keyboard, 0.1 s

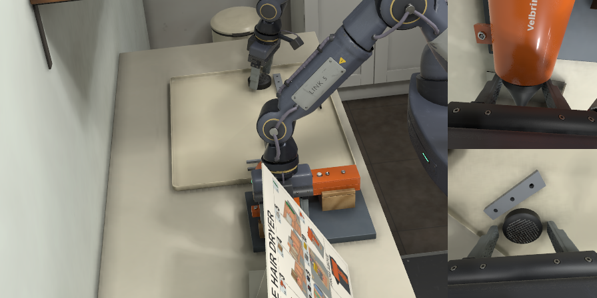R 9 1023 1758, -18 98 9, -43 0 -90, 78. L 35 974 1091, 2 98 -18, 100 -1 7, 63. Base. Camera 1810, -5 58 81, 100 9 0

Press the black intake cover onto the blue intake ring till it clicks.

R> f1 L> x10
